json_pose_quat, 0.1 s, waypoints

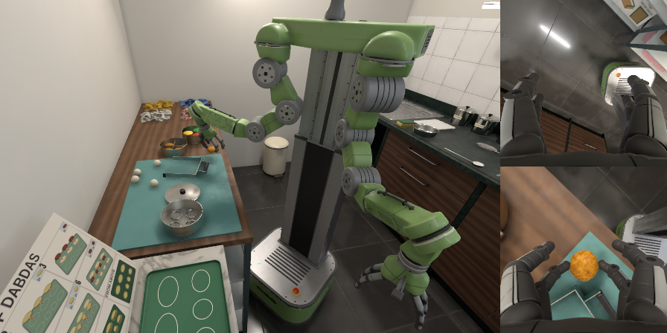R 112 -535 70, -37 -7 -93, -18 98 0, 86, tips 18 -51 147, 18 51 147, -18 30 147, -18 -30 147. L 344 453 83, 0 0 -100, 0 -100 0, 126, tips 18 74 147, 18 -74 147, -18 -74 147, -18 74 147. Base. Camera 859 406 708, -63 -56 -54, -68 73 3
{"right": {"position": [0.112, -0.535, 0.070], "rotation": [0.190, 0.087, -0.978, 0.016], "gripper": 0.086, "thumb": [0.018, -0.051, 0.147], "index": [0.018, 0.051, 0.147], "middle": [-0.018, 0.030, 0.147], "ring": [-0.018, -0.030, 0.147]}, "left": {"position": [0.344, 0.453, 0.083], "rotation": [0.000, -1.000, 0.000, 0.001], "gripper": 0.126, "thumb": [0.018, 0.074, 0.147], "index": [0.018, -0.074, 0.147], "middle": [-0.018, -0.074, 0.147], "ring": [-0.018, 0.074, 0.147]}, "base": [0.000, 0.000, 0.000]}

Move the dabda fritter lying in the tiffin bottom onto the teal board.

{"right": {"position": [0.112, -0.534, 0.068], "rotation": [0.192, 0.084, -0.978, 0.016], "gripper": 0.085, "index": [0.018, 0.050, 0.147], "middle": [-0.018, 0.027, 0.147], "ring": [-0.018, -0.027, 0.147]}, "left": {"position": [0.344, 0.454, 0.083], "rotation": [-0.001, -1.000, 0.000, 0.001]}, "base": [0.001, 0.000, 0.000]}
